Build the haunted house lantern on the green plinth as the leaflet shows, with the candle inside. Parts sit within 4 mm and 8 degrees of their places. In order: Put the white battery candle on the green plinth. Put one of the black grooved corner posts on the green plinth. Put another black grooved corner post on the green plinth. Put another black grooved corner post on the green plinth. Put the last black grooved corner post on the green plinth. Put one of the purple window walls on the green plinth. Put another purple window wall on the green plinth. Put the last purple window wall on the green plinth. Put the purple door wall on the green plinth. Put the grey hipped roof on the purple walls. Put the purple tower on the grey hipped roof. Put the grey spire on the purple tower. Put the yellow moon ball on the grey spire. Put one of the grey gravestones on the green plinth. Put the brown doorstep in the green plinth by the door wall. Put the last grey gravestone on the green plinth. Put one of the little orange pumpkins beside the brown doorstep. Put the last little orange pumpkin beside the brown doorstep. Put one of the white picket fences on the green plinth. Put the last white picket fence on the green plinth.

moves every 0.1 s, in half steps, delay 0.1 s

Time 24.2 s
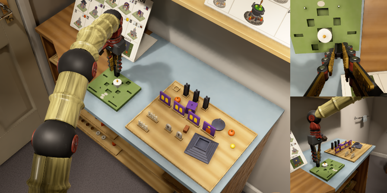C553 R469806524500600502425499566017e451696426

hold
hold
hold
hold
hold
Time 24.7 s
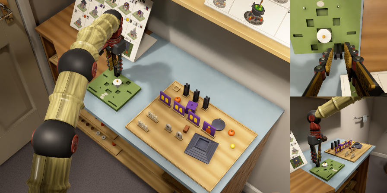C553 R469806524499600502425498566026e451696426

hold
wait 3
R504494495
hold
hold
hold
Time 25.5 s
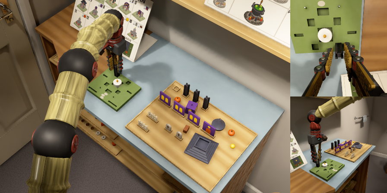C553 R470806524499600502425498566026e451696426

R501468497
R504442495
R520434490500500500500
R539454480498500501503
R567474472
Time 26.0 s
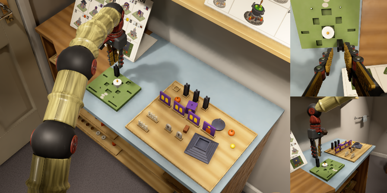C553 R472796523499600502425498566026e452691424

R589486468499500498500
R603492461
R608494458
R613494457500502500500
R613494457
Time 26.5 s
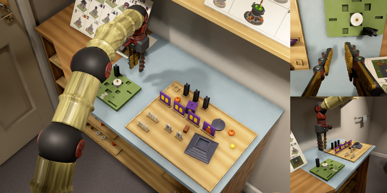C553 R493794515499600501425499566029e462688419

R613494457499502498500
R613496457
R613496457
R610496457499500498500
R602496459
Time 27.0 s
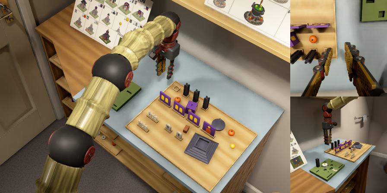C553 R522793505499600501426499567029e477689414

R593498463
R572502471499502498500
R551506480
R528508487
R514508491
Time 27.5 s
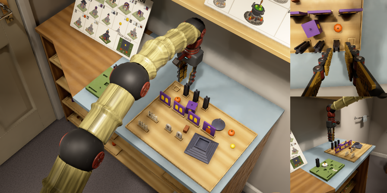C553 R544795496499600500426499568029e488695411

hold
hold
hold
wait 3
R494496499
R493496500
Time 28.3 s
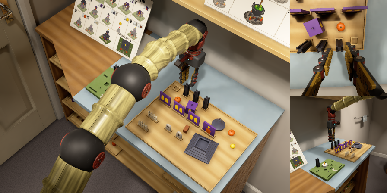C553 R546796496500600500426500568029e489696411

hold
hold
hold
R496506498
R496518498499500498500
R496530498
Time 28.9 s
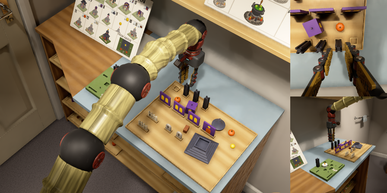C553 R545796496500600500426500568029e489696411

R497532499
R498528497500500500500
R498520497500500500483
R498510497
R496502498
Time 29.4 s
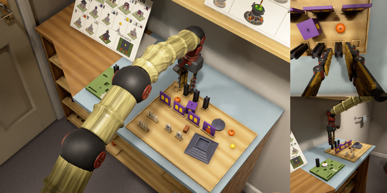C553 R545805496500600499426501568029e489700413

hold
hold
hold
hold
hold
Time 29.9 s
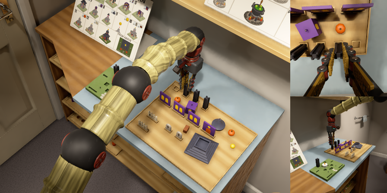C553 R545805496500600499426501568017e489701413

hold
R496482498
R490470499
R472464501
R451470505
R428474510
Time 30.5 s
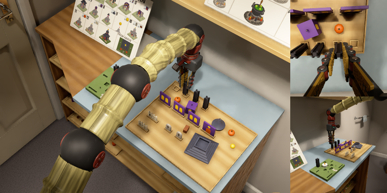C553 R543801496500600499426501568017e488697412

R409478513501498502500
R395482514
R391482514
R391480514
R391482514
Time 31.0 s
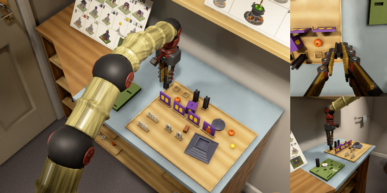C553 R520797500500600500426500567017e476687413

R392480516
R391482514
R391482514501498502500
R392482516502498503500
R392480516
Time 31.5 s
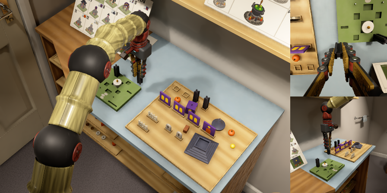C553 R492793505500600500426500567017e461679413

R395482514
R401490512
R410498512
R430514509
R451528505
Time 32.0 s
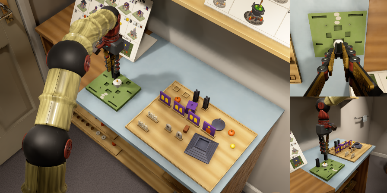C553 R466791510500600501425499566017e449677415

R471538502
R484540501
R492534498
R496524498
R501508497503498501500
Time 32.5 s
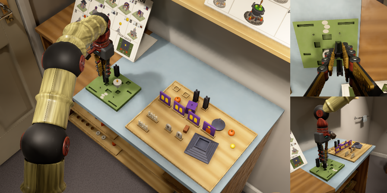C553 R458800511499600500425499566017e445681418

R502500496
hold
hold
hold
hold
hold
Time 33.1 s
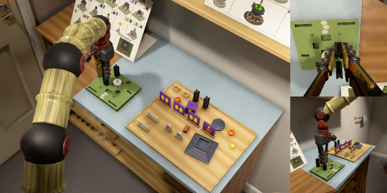C553 R458802511499600501425498566017e445682418

R505496497
hold
hold
hold
R501498497
R501502497
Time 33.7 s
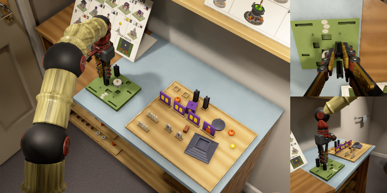C553 R458802511499600501425498566017e445682418

R502506496
R502508496
R502508496
R501508497
R501506497
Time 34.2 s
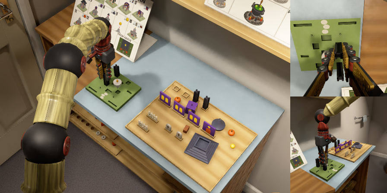C553 R459805511499600501425498566017e446683419

hold
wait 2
R500496496500500500510
R501496497500500500509
hold
R502496496
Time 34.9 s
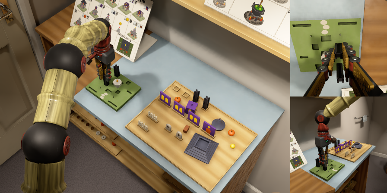C553 R458806511499600501425499566017e446684419

hold
hold
hold
hold
R501468497
R504442495
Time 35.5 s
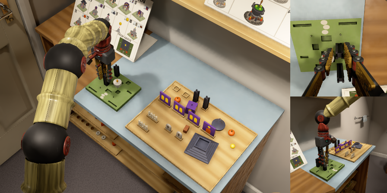C553 R458805511499600501425499566026e446683419

R517434494
R536454487500500500504
R565474483
R587484481
R602492474
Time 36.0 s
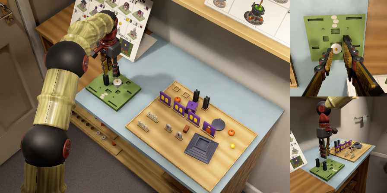C553 R468794509499600501425498566028e449677415

R608494472499502498500
R611494470
R611494470
R611496470
R611496473
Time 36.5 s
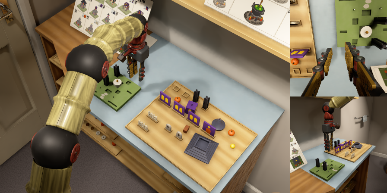C553 R492794502499600501425499566030e462678412

R611496473
R611496470499502498500
R611496470
R611494473
R610496471
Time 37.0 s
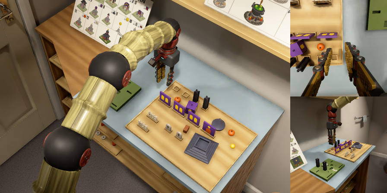C553 R521793495499600500426499567030e476682409

R607496471
R599496473501502497500
R587498476
R565502483
R546506487
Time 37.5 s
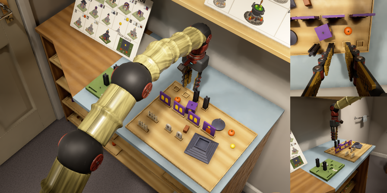C553 R550793488499600500426499568030e490689407

R525508491499500498500
R510508494
R501502497
R498500497
hold
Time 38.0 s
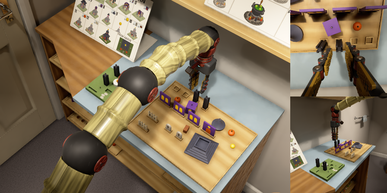C553 R555796487499600500426500568030e494694407

hold
hold
hold
R494496499
R493496500
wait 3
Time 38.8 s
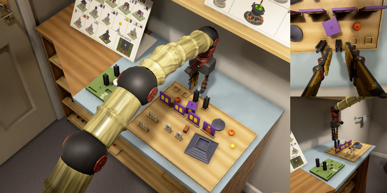C553 R555796487500600500426500568030e493694407

R496506498
R496516498
R496528498
R497532499
R496528498
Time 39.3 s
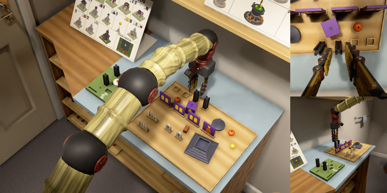C553 R554801487500600500426500568030e494696407

R496520498500500500483
R496508498
R498504497
hold
hold
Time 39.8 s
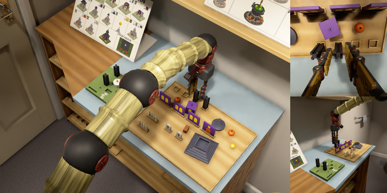C553 R554805487499600500426500568030e494698408

hold
hold
hold
hold
R494478499499500498495
R493460500
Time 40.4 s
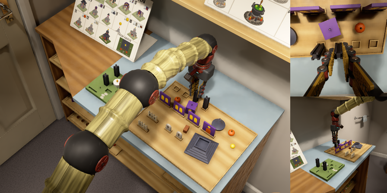C553 R555805487499600500426500568017e494699408

R477442505500500500500
R459440509
R433454521
R409476529
R393494532500498500500
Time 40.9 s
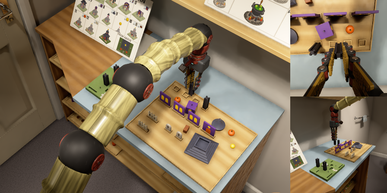C553 R547794490500600500426500568017e489690408

R388496535
R388498535
R388500535
R388500535501498502500
R388500535
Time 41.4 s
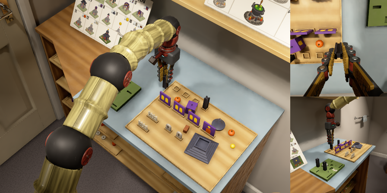C553 R519794499500600500426501567017e475685412

R388500535
R389502534
R400506530
R418510523
R441516516
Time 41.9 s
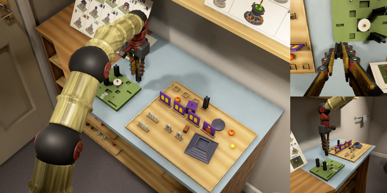C553 R491796509501600500425501567017e461684417

R463518512
R482520505
R493518500
R498512497
hold
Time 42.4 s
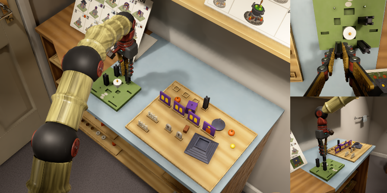C553 R482801513500600500425500566017e457687420

hold
hold
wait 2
R503496498
R507496496
hold
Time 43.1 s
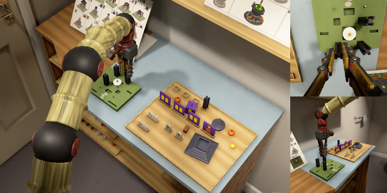C553 R482802513500600500425500566017e457687420

hold
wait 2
R501500497
R501504497500498500500
R500506496
R501506497
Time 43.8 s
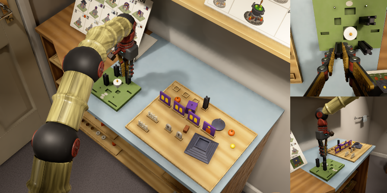C553 R482803513500600500425500566017e457688420

R501504497
R501504497
R501504497
R501504497
R501502497
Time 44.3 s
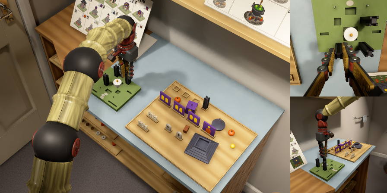C553 R482805513500600500425500566017e457689420

hold
hold
R502496496502500499510
R502496496502500499509
hold
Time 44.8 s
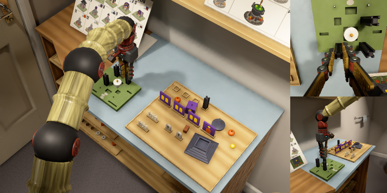C553 R482806513501600500425500566017e457689420

hold
hold
hold
hold
hold
R500468496
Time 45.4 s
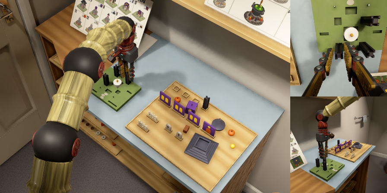C553 R482806513501600500425500566026e457689420

R502440496
R516434492501500502500
R535456480498500501504
R561476473
R581486468500502500500
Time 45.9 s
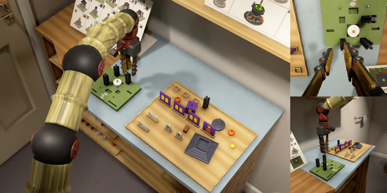C553 R487795510500600500425500566026e458683417

R597492458
R603492454
R608494453
R609496455
R609496455
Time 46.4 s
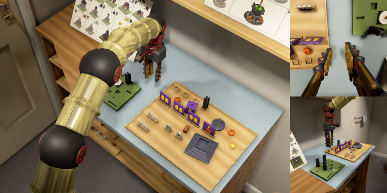C553 R512794500500600501425499566030e470682412

R606494454
R605494453499502498500
R605496453
R606496454
R604496456
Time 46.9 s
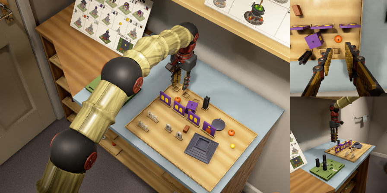C553 R537793489500600500426500567030e484684406

R597496458
R585498463
R565502471
R544504479
R523508488
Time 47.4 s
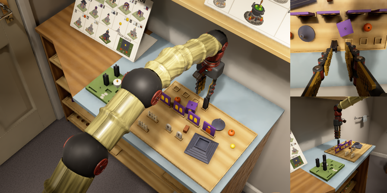C553 R562794479499600500426499567030e496691402

R512508493
hold
R498498497
hold
R496496498500502500500
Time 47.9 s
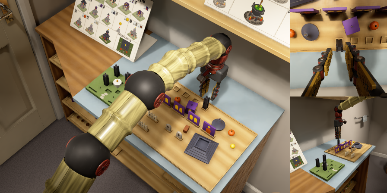C553 R565796478500600500426500567030e498693402

hold
hold
hold
hold
R494494499
R492494498
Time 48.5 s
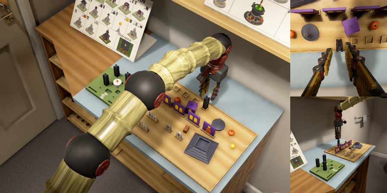C553 R565796478500600500426500568030e498693402

hold
hold
hold
R497508499
R497518499
